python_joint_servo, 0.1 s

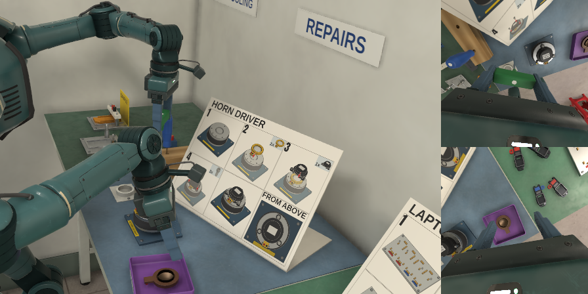R joints 59 72 -58 121 -114 87 54, 442 -335 147, 33 -9 -94, -15 -99 4, 80. L joints 103 20 -92 89 103 -93 -135, 465 43 238, -1 -1 -100, -41 -91 1, 75. Torso joints 384. Base. Camera 293 -1089 707, 25 87 -42, 97 -24 9
right.servo_j([1.036, 1.252, -1.019, 2.114, -1.998, 1.517, 0.940])
right.gripper.move(0.080)
left.servo_j([1.798, 0.352, -1.599, 1.553, 1.791, -1.622, -2.365])
left.gripper.move(0.075)
torso.move(0.384)
base.move(0.000, 0.000, 0.000)

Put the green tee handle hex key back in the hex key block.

left.servo_j([1.813, 0.432, -1.629, 1.504, 1.795, -1.626, -2.383])
left.gripper.move(0.066)
